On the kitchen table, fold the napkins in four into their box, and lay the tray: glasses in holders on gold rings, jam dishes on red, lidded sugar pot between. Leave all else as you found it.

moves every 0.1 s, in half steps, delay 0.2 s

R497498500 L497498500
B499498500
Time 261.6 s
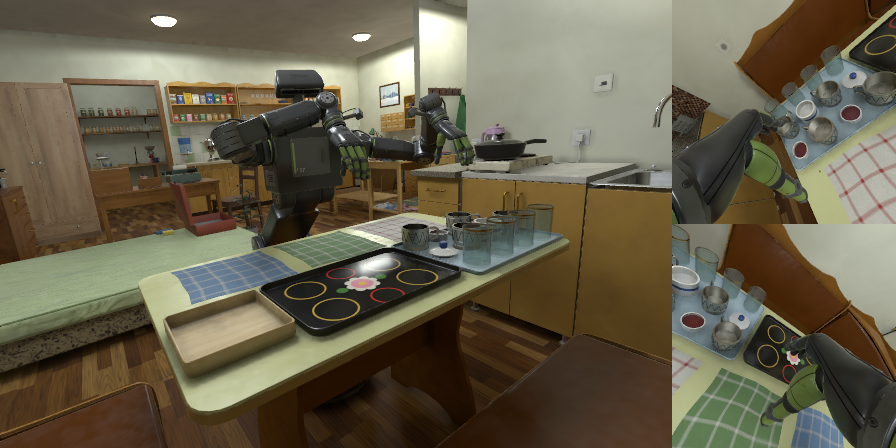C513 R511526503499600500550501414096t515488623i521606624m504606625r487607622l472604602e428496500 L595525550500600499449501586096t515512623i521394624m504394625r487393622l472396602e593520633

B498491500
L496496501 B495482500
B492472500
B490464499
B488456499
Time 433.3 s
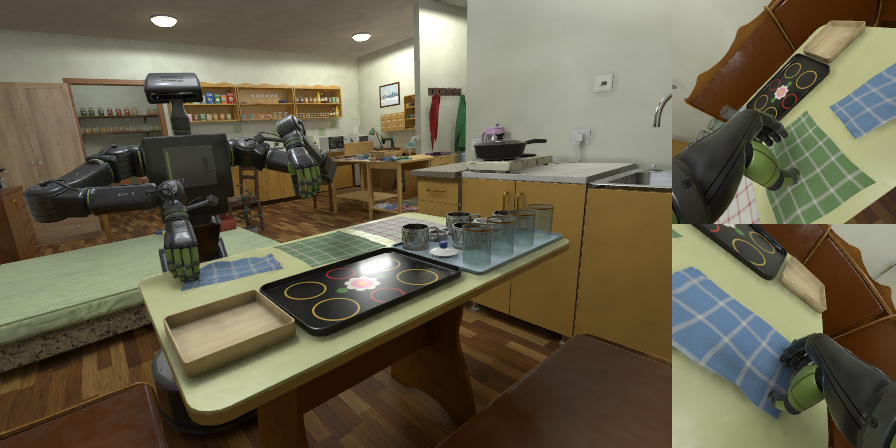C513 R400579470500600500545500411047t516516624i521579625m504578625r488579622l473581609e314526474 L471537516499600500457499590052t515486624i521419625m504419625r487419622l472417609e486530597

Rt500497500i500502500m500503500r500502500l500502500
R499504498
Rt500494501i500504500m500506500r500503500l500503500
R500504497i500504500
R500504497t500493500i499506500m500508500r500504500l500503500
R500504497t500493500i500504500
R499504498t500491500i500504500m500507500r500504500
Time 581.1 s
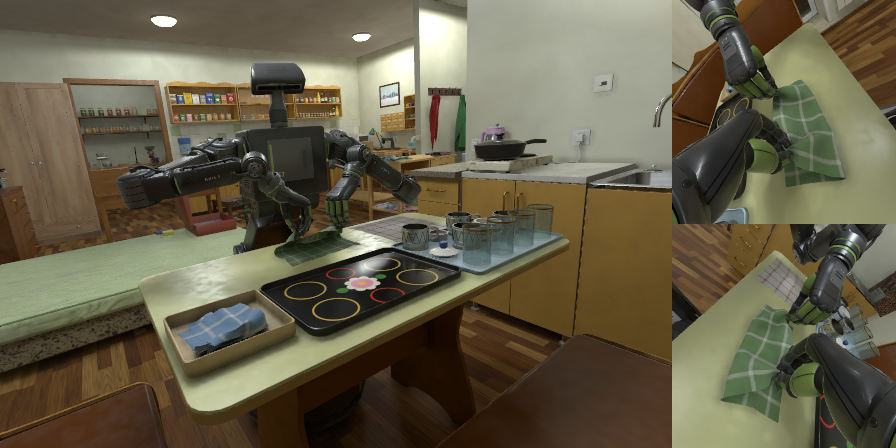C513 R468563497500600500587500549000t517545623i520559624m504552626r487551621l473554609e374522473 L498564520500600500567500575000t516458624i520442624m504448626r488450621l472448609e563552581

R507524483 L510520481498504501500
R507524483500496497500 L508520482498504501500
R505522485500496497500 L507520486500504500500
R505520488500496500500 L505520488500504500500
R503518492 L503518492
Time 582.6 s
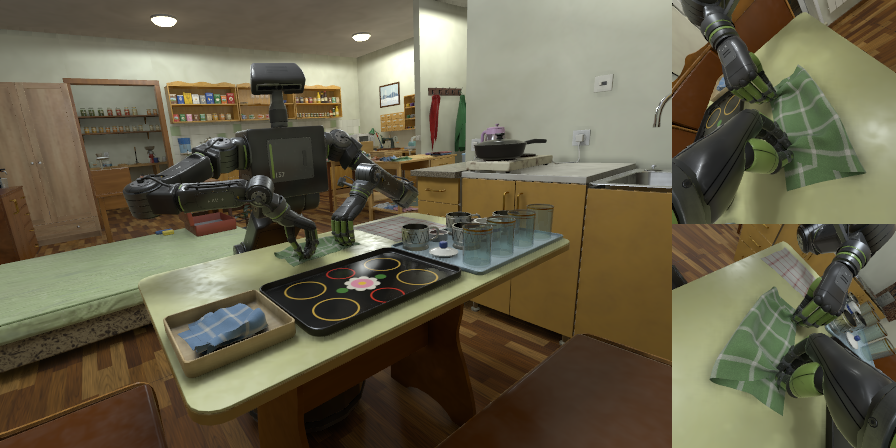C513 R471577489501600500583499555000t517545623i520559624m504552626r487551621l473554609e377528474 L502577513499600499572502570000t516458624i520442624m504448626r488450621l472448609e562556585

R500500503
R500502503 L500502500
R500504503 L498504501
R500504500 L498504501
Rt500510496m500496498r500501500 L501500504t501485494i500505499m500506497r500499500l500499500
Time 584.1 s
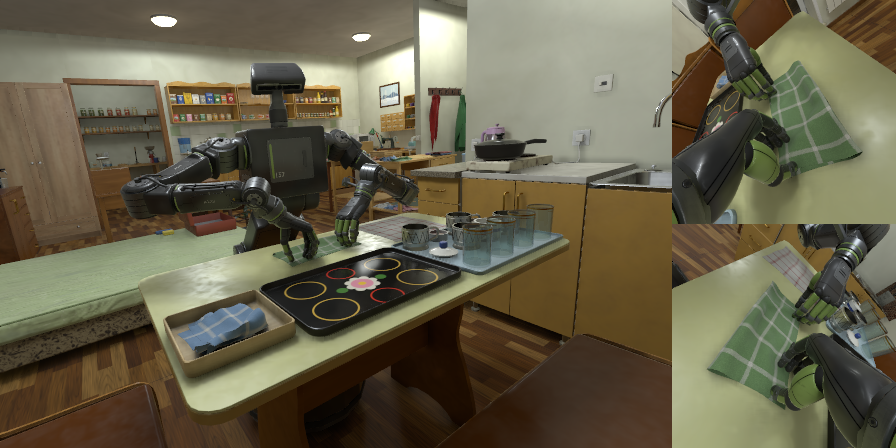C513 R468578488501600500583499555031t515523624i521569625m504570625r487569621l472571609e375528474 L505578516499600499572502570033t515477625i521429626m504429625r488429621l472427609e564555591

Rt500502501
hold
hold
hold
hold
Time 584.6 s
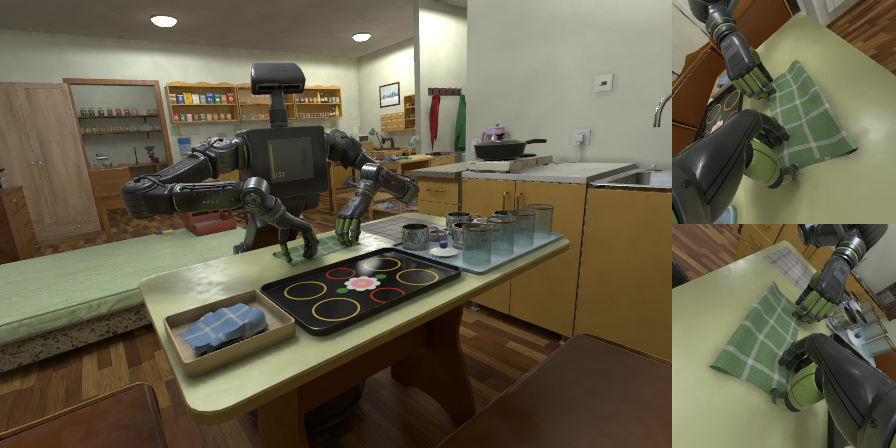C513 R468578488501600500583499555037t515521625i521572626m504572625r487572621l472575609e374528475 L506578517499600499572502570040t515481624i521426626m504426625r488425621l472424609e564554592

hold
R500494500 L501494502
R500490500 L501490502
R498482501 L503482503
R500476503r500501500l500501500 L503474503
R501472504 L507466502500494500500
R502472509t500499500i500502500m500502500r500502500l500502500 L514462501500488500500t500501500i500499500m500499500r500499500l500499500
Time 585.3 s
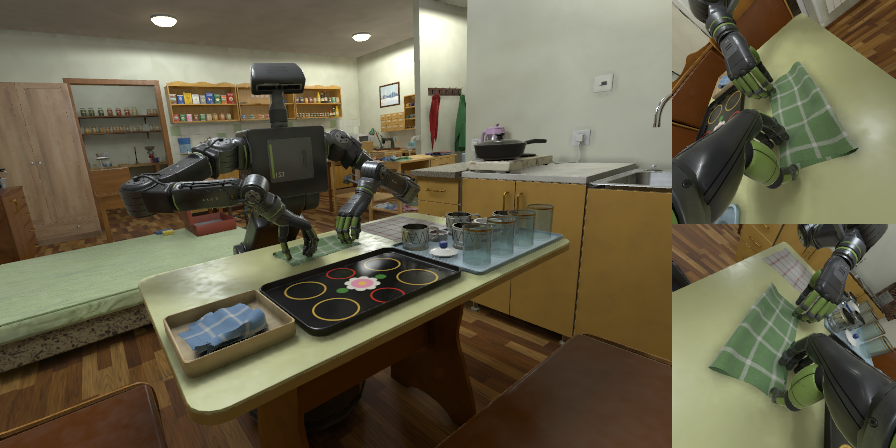C513 R468576488501600500583499555036t515521625i521572626m504572625r487572621l472575609e374527475 L507575517499600499572502570040t515481624i521426626m504426625r488425621l472424609e565553592

R506476513501498502500 L524458500500482500500
R509480519t500497500i500503500m500503500r500503500l500503500 L534456499500474500500l500499500
R513484523500496500500 L540456500502468499500
R512486526500496500500t500496500i500503500m500503500r500503500l500503500 L544456499500464497500t500501500i500499500m500499500r500499500l500499500
R512486526498496501500 L546454497500464497500
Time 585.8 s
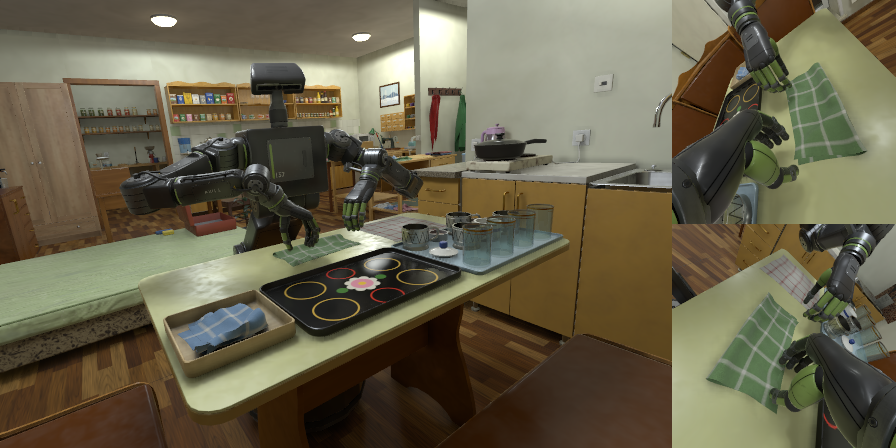C513 R469570491501600501583499556041t515519625i521575626m504575625r487576621l472578609e376526473 L513565517499600499559502580041t515481624i521425626m504425625r488424621l472423609e568549591

R512486526t500497500i500503500m500503500r500503500l500503500 L544454499502464499500l500499500
R512490526500496500500 L543460497502464499500
R511494525t500497500i500503500m500503500r500503500l500502500 L543464497500464500500
R511496525500498500500 L541470496500464500500
R514500525500498500500i500502500r500502500l500502500 L539474495502464499500
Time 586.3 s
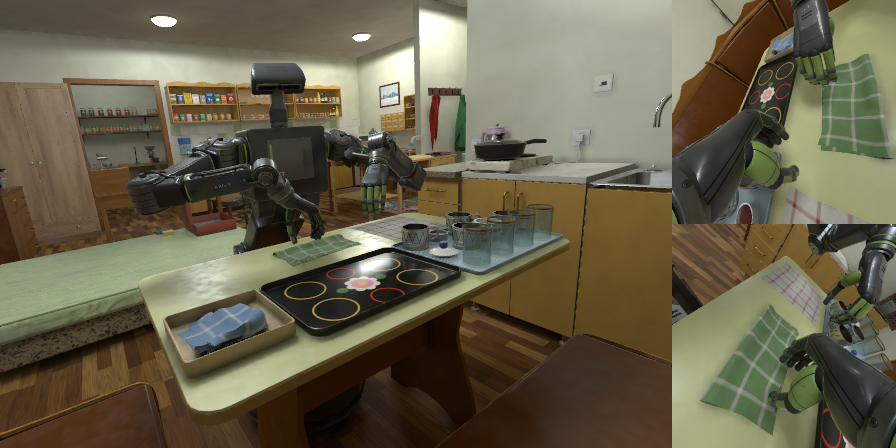C513 R473567498500600500581500559049t515515625i521579626m504579625r487580621l472582609e382526471 L526553516500600500526501597043t515482624i521424626m504424625r487424621l472422609e572541593

R514504525500496500500 L537478494502464499500
R515506526t500498500i500502500m500502500r500502500l501502500 L537480491499464498500
R514506525500498500500r500501500 L537482491499464498500
R512506526500498500500r500502500l500501500 L539480493502462499500
R512506526500498500500i500501500r500501500 L536480492502464499500
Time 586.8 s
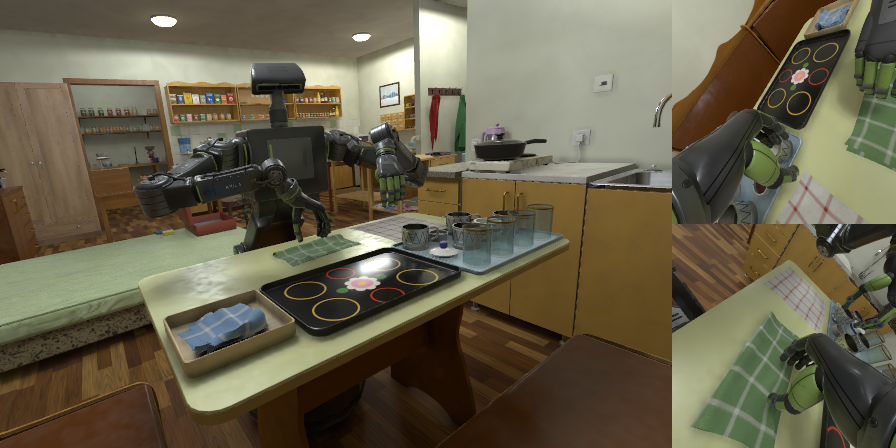C513 R477568504500600500579500561054t515512625i521582626m504582625r487582621l472584609e386527470 L536548514500600499496501600043t515482624i521424626m504424625r487424621l472422609e573539592

R514508525500498500500t500499500i500501500m500501500r500501500l500501500 L534482494500466500500
R510512520500498500500 L529486496500472500500
R506514516 L521488497499478498500e505486493
R504518510e506506500 L511492498500488497500e507482496
R502522506 L504494499502494499500e507482499
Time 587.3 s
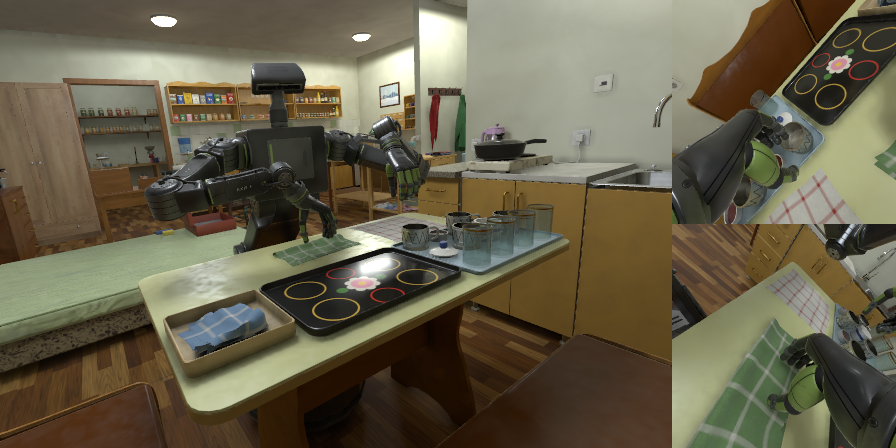C513 R480572510499600500578500562057t515511625i521583626m504583625r487583621l472586609e392530470 L545543512500600500464500593043t515482624i521424626m504424625r487424621l472422609e574535588

R498522501 L500496500500498500500
R498520501
R497514500
R498508501
hold
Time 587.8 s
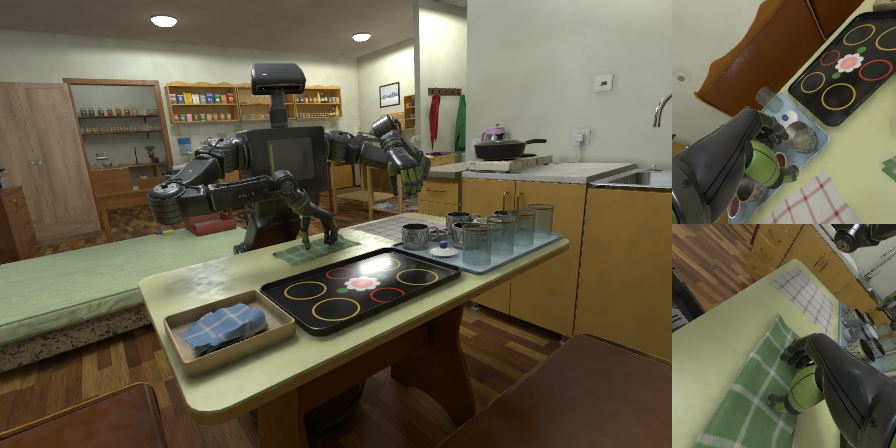C513 R480577511499600501578500562057t515511625i521583626m504583625r487583621l472586609e393532470 L546543512500600500462500592043t515482624i521424626m504424625r487424621l472422609e575533588

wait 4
L497498500
hold
hold
L497498503
hold
hold
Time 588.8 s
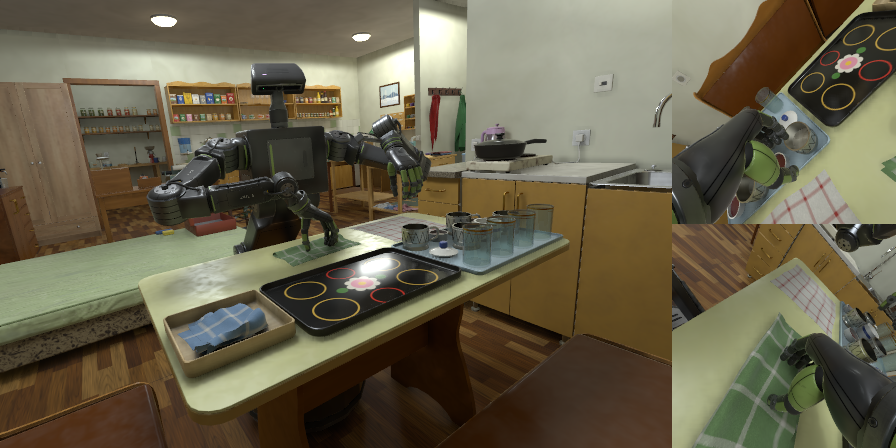C513 R480578511499600500578500562057t515511625i521583626m504583625r487583621l472586609e392533470 L546543512500600500462500592043t515482624i521424626m504424625r487424621l472422609e575533588

R498504501
R498510501
R498512501
R497512500
R497510500
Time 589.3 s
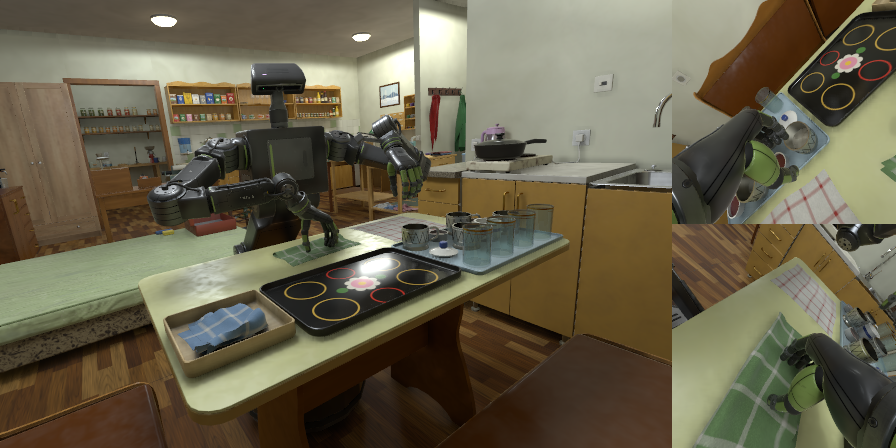C513 R481578511500600501578500562057t515511625i521582625m504583625r487583621l472586609e392533471 L546543512500600500462500592043t515482624i521424626m504424625r487424621l472422609e575533588

R497508500i500502500
Rm501502501
R497506500
Rt501500499
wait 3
R497506500500498500500t500500501
Ri499501500m500502501
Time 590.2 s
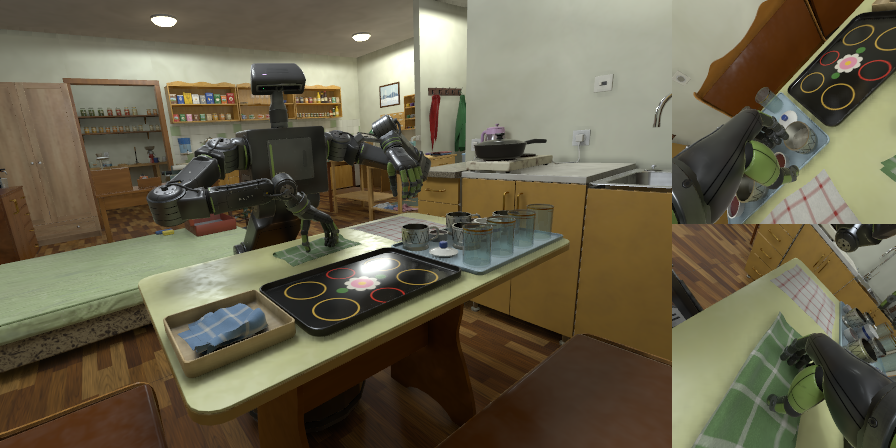C513 R481578511501600501578499562057t515510624i521583625m504583625r487583621l472586609e392533471 L546543512500600500462500592043t515482624i521424626m504424625r487424621l472422609e575533588

R497506500500500500500
Rt499500500m500502500
hold
Ri501499500m500502500
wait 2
Rt499499500
hold
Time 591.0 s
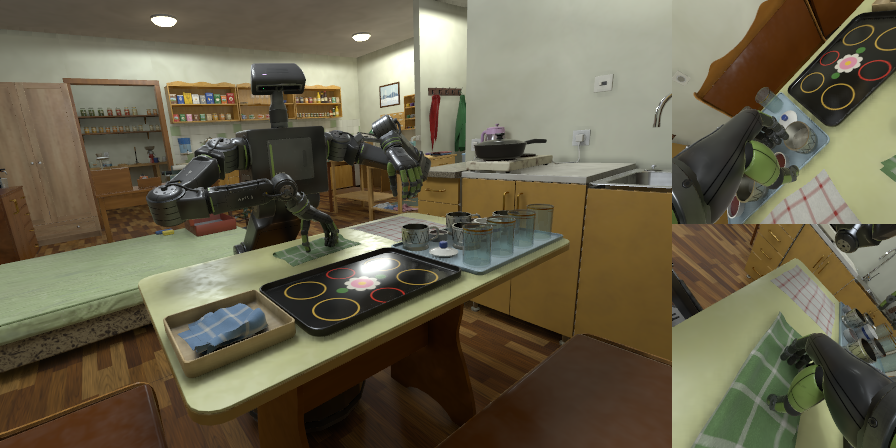C513 R481578510501600501578499563058t516511624i521583625m504583625r487583621l472586609e392533471 L546543512500600500462500592043t515482624i521424626m504424625r487424621l472422609e575533588

R498506501501500502500t498499500
hold
Rt499505500i500495500m500496500r500495500l500496500
Rt500505500m500495500
Ri500495500r500495500l500496500
Rt500505500i500495500m500495500r500495500l500497500
R497508500i500495500m500496500r500495500l500497500
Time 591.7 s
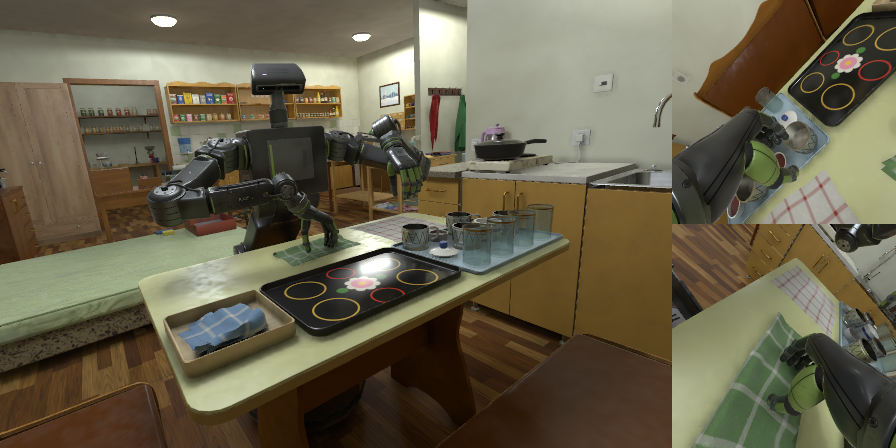C513 R481578511500600501578499562053t515511624i521580625m504580625r487579621l473582610e392533471 L546543512500600500462500592043t515482624i521424626m504424625r487424621l472422609e575533588

Rt500501500i500495500m500496500r500495500l500497500
R496506501i500495500m500496500r500495500l500497500
Ri500495500m500496500r500495500l500496500
Ri500495500m500496500r500495500
Ri500495500m500496500r500495500l500496500
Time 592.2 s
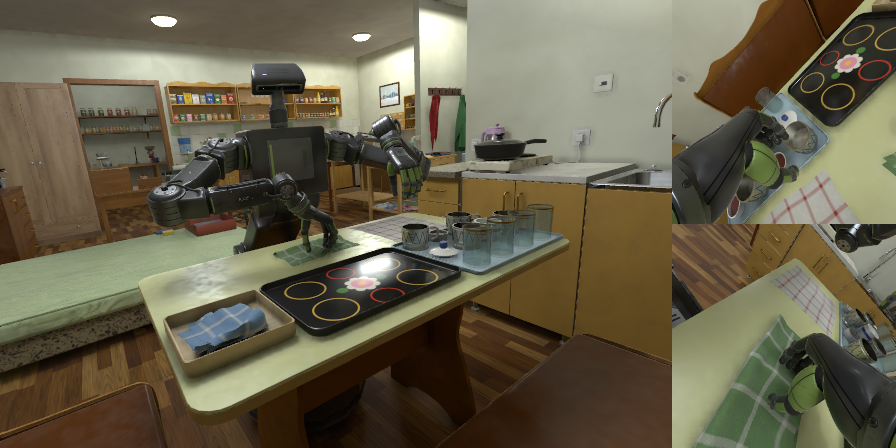C513 R481578511501600501578499563047t515512624i521574625m504573625r487571621l472576610e392533471 L546543512500600500462500592043t515482624i521424626m504424625r487424621l472422609e575533588

R497508500i500495500m500496500r500495500l500496500
Ri500494500m500496500r500495500l500496500
Rm500496500r500495500l500496500
R496506498t500501500i500494500m500496500r500495500l500495500
Ri500494500m500496500r500495500l500495500
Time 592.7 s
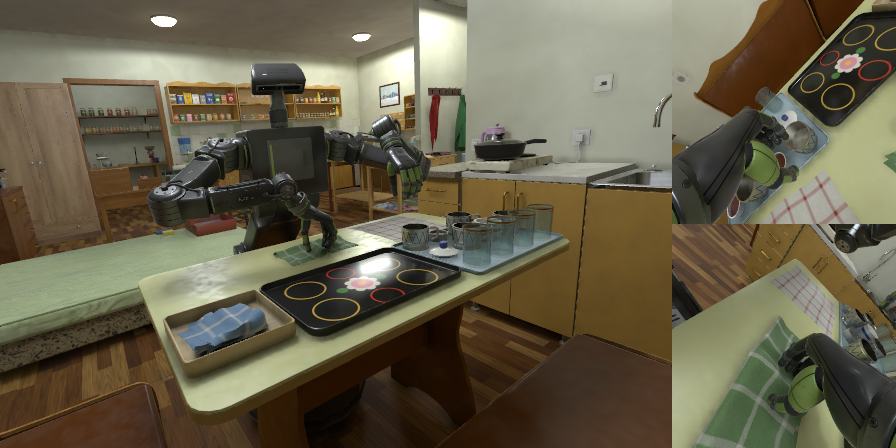C513 R481578511501600501578499563042t515511624i521570626m504567625r487564621l472571610e392534471 L546543512500600500462500592043t515482624i521424626m504424625r487424621l472422609e575533588

Ri500494499m500496500r500495500l500494500
R497508500i500493499m500496500r500495500l500494500
Ri500494500m500496500r500495500l500494500
Rm500496500r500495500l500494500
Ri500495500m500496500r500495500l500494500
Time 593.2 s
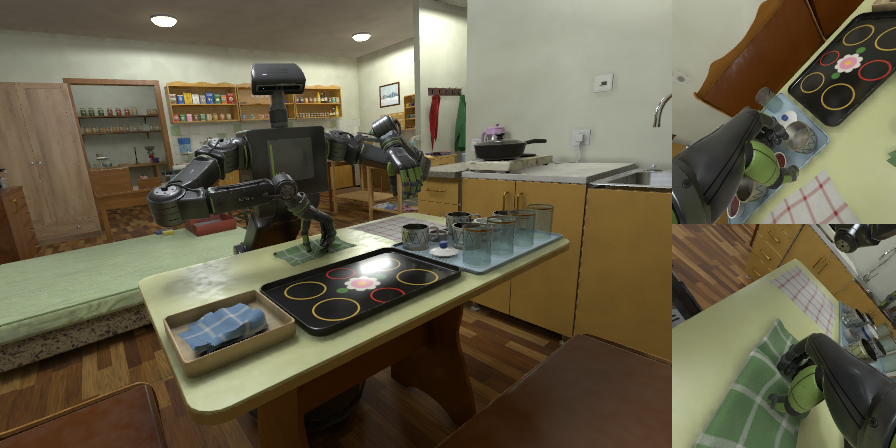C513 R481578511501600501578499562034t515512624i521561625m504560625r487555622l472561610e392534471 L546543512500600500462500592043t515482624i521424626m504424625r487424621l472422609e575533588

Ri500494500m500496500r500495500l501494500
Ri500494500m500496500r500495500l501494500
Ri500494500m500496500l500494500
Ri500500499m500495500l500495499
R493508498m500495500
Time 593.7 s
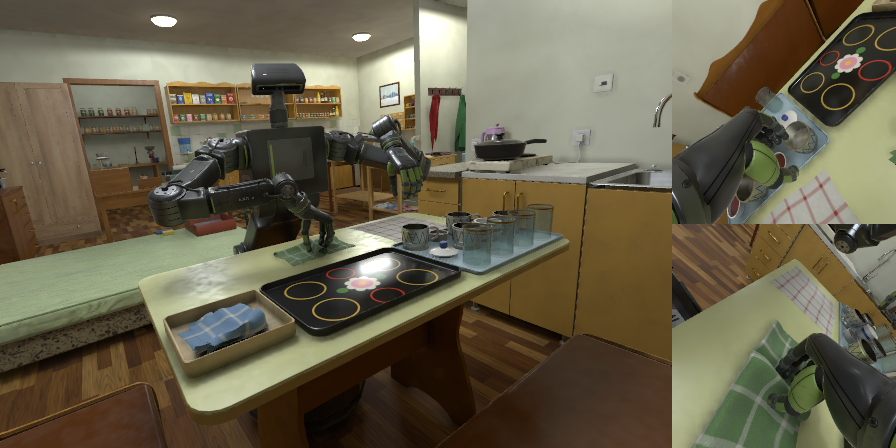C513 R481578511501600502578498563027t515512624i521554626m504554625r487547622l472552610e392534471 L546543512500600500462500592043t515482624i521424626m504424625r487424621l472422609e575533588

Rm500495500
Rm500496500
Rt501512500i500499500m500501500r500501500l500501500
Rt501519498i500495499m500500499
Rt502525496i499492497m500497498r501500500l500500501
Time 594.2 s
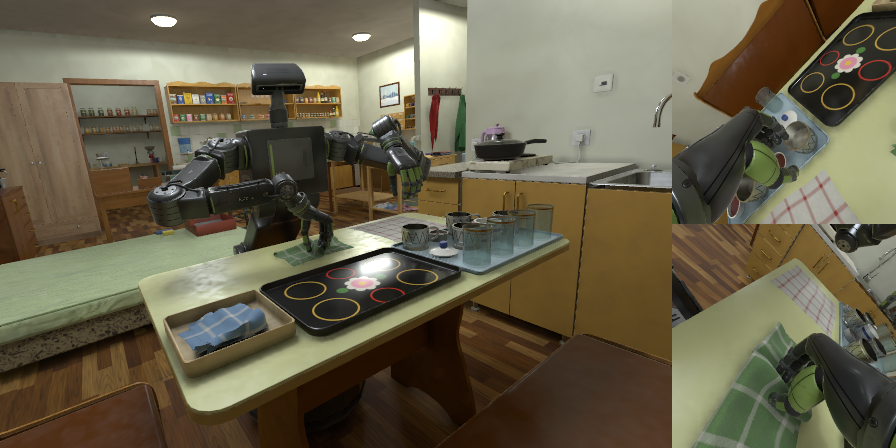C513 R481579511501600501578499563022t515514624i521555625m504548625r487547622l472549609e392534471 L546543512500600500462500592043t515482624i521424626m504424625r487424621l472422609e575533588

R498506501t502522495i499491497m500495498r500499500
Rt501515497i500493498m500495499l500499500
Ri500494499m500496500
R498506501t501512497i500493498
Rt501513497i499492498
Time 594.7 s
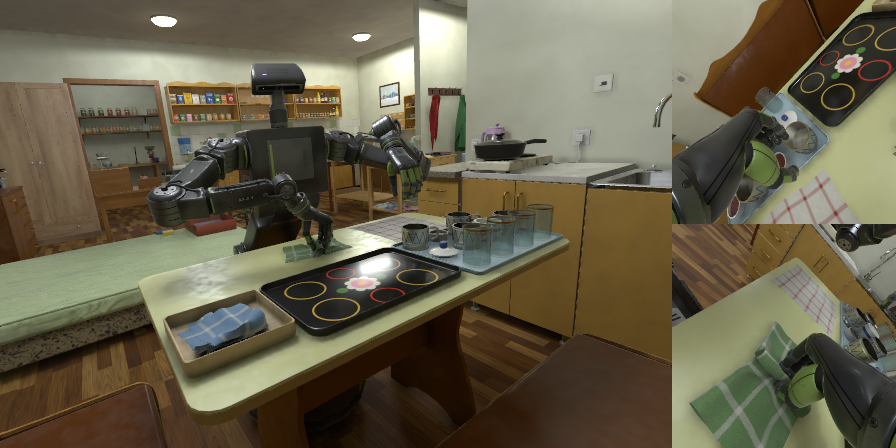C513 R481579510500600501578499562000t516532623i521548623m504546624r487547622l472549609e392534471 L546543512500600500462500592043t515482624i521424626m504424625r487424621l472422609e575533588

Rt501514496
Ri499492497
Rt501515495i499491496
Rt501515496
R496506501
R496500501
R496490501
R496478501t501516495
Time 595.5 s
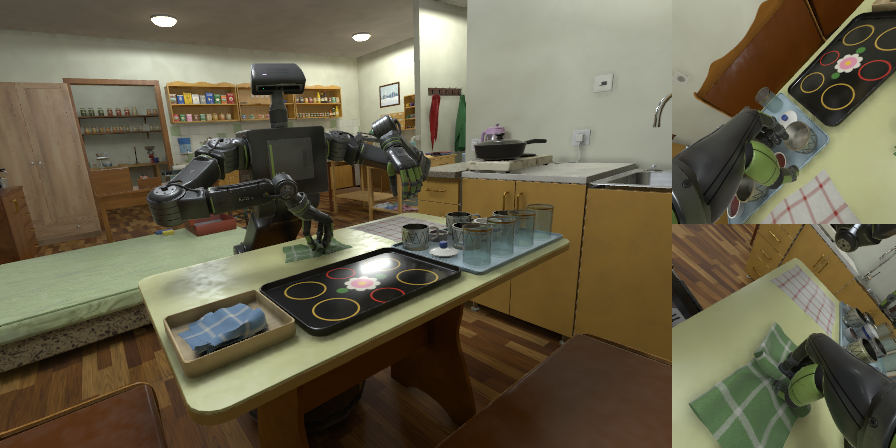C513 R481579510500600501578499562000t516532623i521548625m504545625r487547622l472549609e392534471 L546543512500600500462500592043t515482624i521424626m504424625r487424621l472422609e575533588

R497468500
R497464500
R496468501
R497478500
R498486501
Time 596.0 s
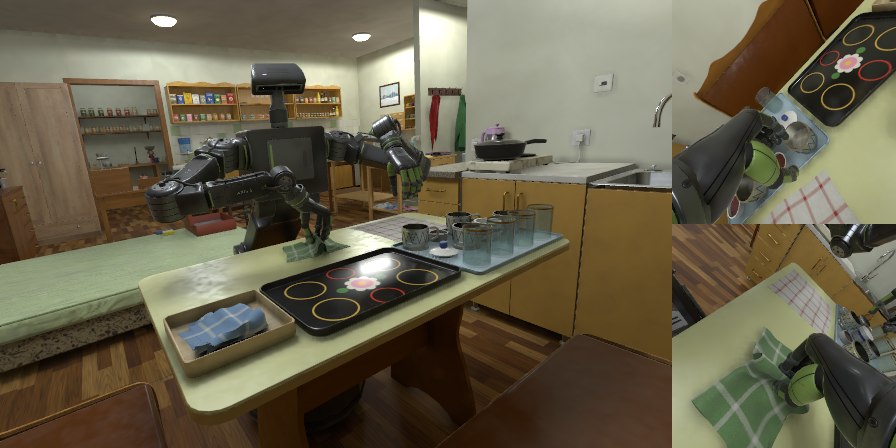C513 R480572510500600501578499563000t516532624i521547625m504546625r487547622l472549609e392531470 L546543512500600500462500592043t515482624i521424626m504424625r487424621l472422609e575533588

hold
hold
hold
hold
hold
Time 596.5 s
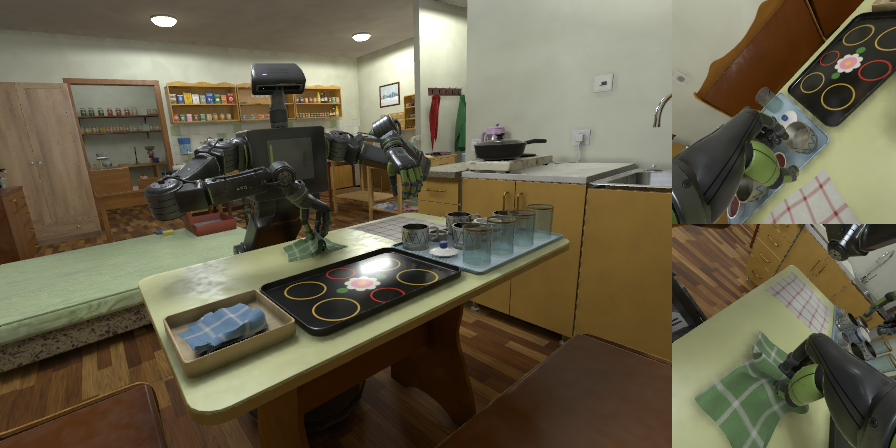C513 R480570510500600501578499563000t516532624i521547625m504546625r487547622l472549609e392530469 L546543512500600500462500592043t515482624i521424626m504424625r487424621l472422609e575533588

R497500500
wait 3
R498492501
R498484501
R497470500
R498458501
R498448501
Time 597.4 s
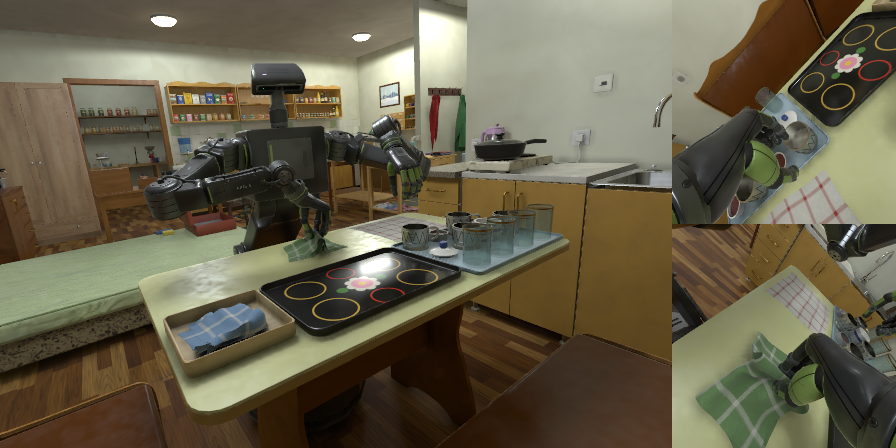C513 R480569510500600501578499563000t516532624i521547625m504546625r487547622l472549609e392529469 L546543512500600500462500592043t515482624i521424626m504424625r487424621l472422609e575533588

R498444501497500500500
R497442500
R497442497500502500500
R494450487502508499500
R490462477500514497500
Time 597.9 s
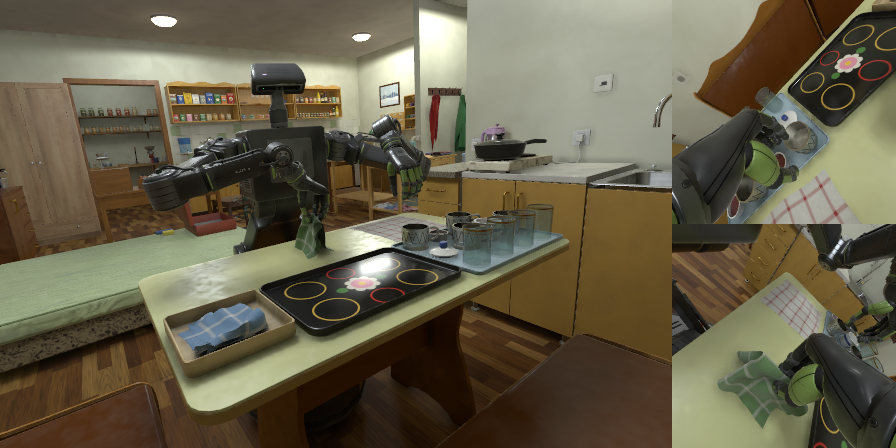C513 R479554510500600500578500562000t516532624i521547625m504546625r487547622l472549609e394521467 L546543512500600500462500592043t515482624i521424626m504424625r487424621l472422609e575533588

R484472466500518497500e467478505
R480480456502522499500
R478484450502526496500
R478488450502528496500
R479488449500528497500
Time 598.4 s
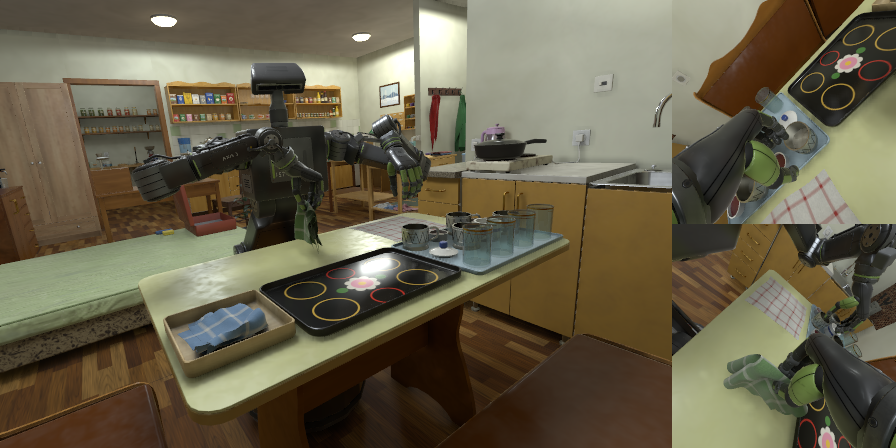C513 R477546502502600500586498551000t516532624i521547625m504546625r487547622l472549609e387517468 L546543512500600500462500592043t515482624i521424626m504424625r487424621l472422609e575533588

R479488449500528497500
R479488449502526496500
R479490449502526496500
R478492445500526497500
R477492440499528496500
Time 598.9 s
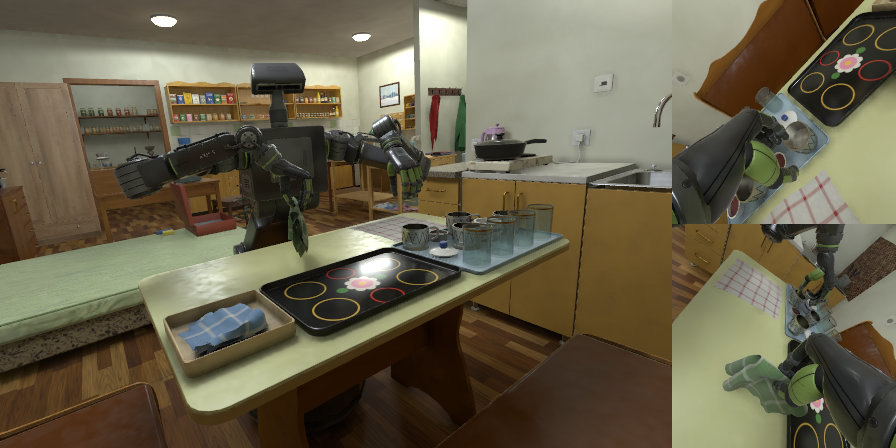C513 R472543488506600501596494528000t516532624i521547625m504546625r487547622l472549609e375515472 L546543512500600500462500592043t515482624i521424626m504424625r487424621l472422609e575533588

R476494436499528496500
R476496433499528496500
R476498430498528494500
R476498430498526494500
R477496432499526496500
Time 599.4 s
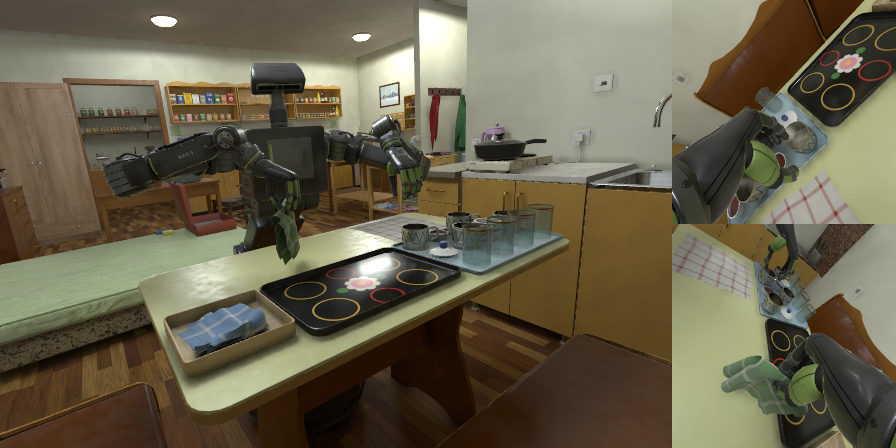C513 R466542469510599499600490500000t516532624i521547625m504546625r487547622l472549609e364514477 L546543512500600500462500592043t515482624i521424626m504424625r487424621l472422609e575533588

R477496432499528496500
R477496432498528494500
R477498432496528495500
R477498432497526497500e493492504
R479496433499526496500
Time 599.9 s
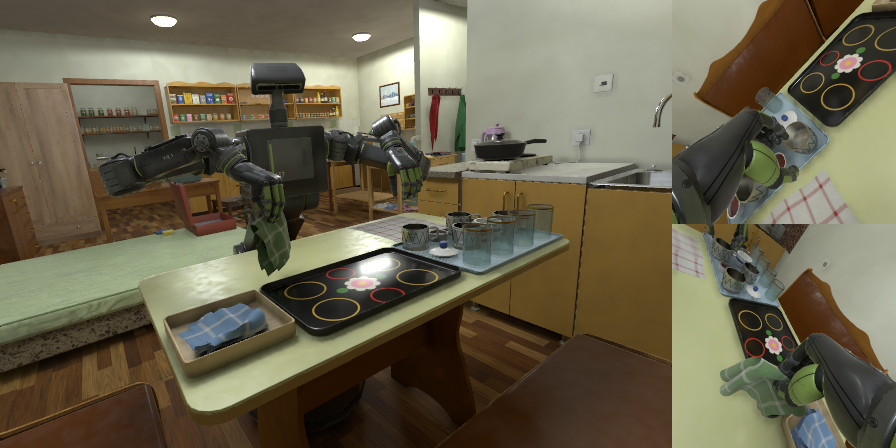C513 R460542450514599495596485475000t516532624i521547625m504546625r487547622l472549609e360514480 L546543512500600500462500592043t515482624i521424626m504424625r487424621l472422609e575533588

R479496433498526494500
R479496433498526494500
R480498432498526494500
R485496431496526495500
R490498429496524495500
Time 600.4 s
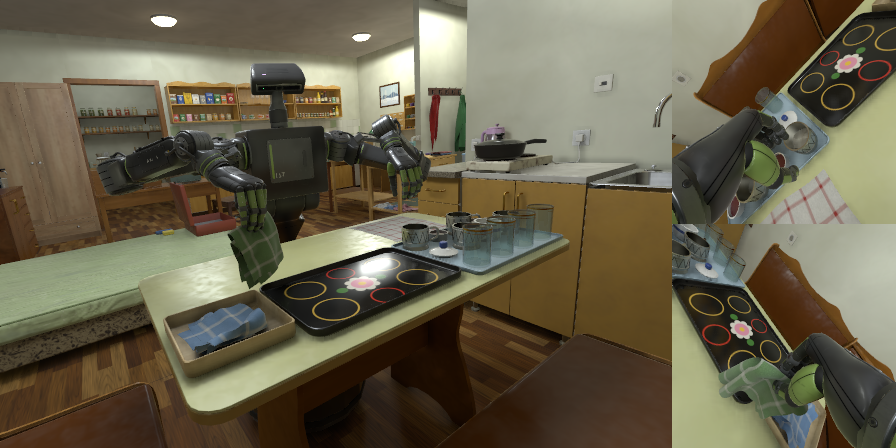C513 R455542431516598490586481453000t516532624i521547625m504546625r487547622l472549609e360514480 L546543512500600500462500592043t515482624i521424626m504424625r487424621l472422609e575533588

R496498429495522494500
R502498426493522492500
R505498427492520494500
R506500428492518494500
R508498427492518494500m501495497
